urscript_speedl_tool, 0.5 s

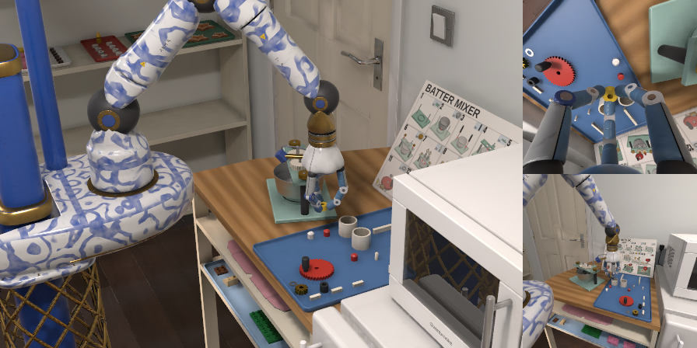R 103 850 1514, 1 100 -1, 63 0 77, 16, tips 0 -16 146, 15 9 146, -13 7 146. Base. Camera 1753, -2 45 89, 100 4 0

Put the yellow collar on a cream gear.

speedl(in_tool([0.156, 0.138, -0.107, 0.00, -0.01, -0.23]), a=5)
rq_move(254)
set_thumb([0.000, 0.000, 0.000])
set_index([0.000, 0.000, 0.000])
set_middle([0.000, 0.000, 0.000])
set_base([0.000, 0.000, 0.000])
